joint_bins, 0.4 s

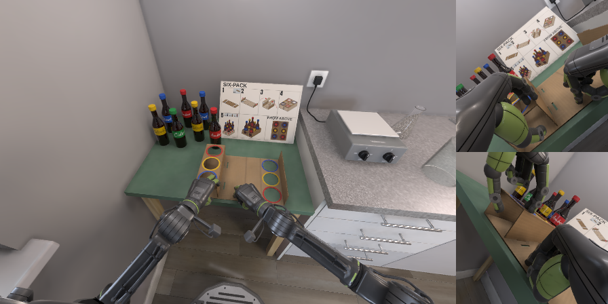R joints 20 29 -58 99 -4 -18 39, 460 15 10, 42 39 -82, 60 56 57, 0, tips 21 44 80, 17 51 125, 6 43 75, -10 40 66, -22 39 60. L joints -7 20 -26 124 -12 -43 28, 438 101 71, 51 -14 -85, -82 21 -53, 44, tips 15 -17 124, 24 -76 125, 6 -77 125, -10 -40 66, -21 -39 60. Torso joints 455. Base. Head 6 45. Camera 99 8 627, 71 8 -70, 11 -99 0

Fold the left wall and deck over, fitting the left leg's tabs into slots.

128 128 128 128 128 128 128 0 128 128 128 128 128 128 128 128 128 128 128 128 128 128 128 127 128 128 126 127 131 128 116 128 128 128 128 128 128 128 128 128 128 128 128 128 128 128 128 128 128 128 128 128
